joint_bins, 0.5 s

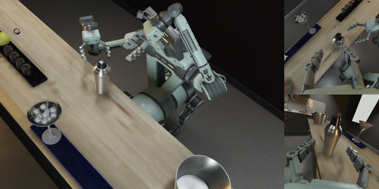R joints 38 46 15 125 -74 79 -8, 461 -178 127, 44 87 -20, 89 -45 0, 104. L joints 135 26 -65 86 -71 101 39, 445 5 303, 51 -35 -79, -59 -81 -2, 62. Torso joints 281. Camera 1031 506 998, -52 -35 -78, -69 71 14

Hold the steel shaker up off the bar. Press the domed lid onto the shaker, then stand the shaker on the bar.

done
